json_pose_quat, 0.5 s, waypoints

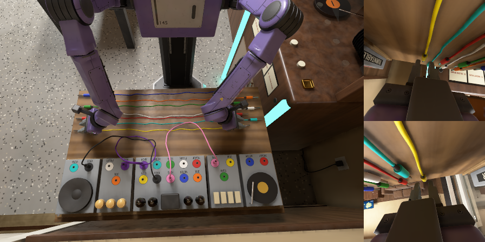R 515 -416 36, 1 -76 -64, 100 1 0, 23. L 508 266 37, -3 71 -71, -100 -4 0, 22. Base. Camera 798 -12 802, -37 2 -93, 3 100 2
{"right": {"position": [0.515, -0.416, 0.036], "rotation": [0.301, 0.638, 0.645, -0.296], "gripper": 0.023}, "left": {"position": [0.508, 0.266, 0.037], "rotation": [0.265, -0.666, 0.641, 0.275], "gripper": 0.022}, "base": [0.000, 0.000, 0.000]}

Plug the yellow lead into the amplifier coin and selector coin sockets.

{"right": {"position": [0.516, -0.416, 0.017]}, "left": {"position": [0.511, 0.266, 0.019], "rotation": [0.263, -0.669, 0.638, 0.276]}}
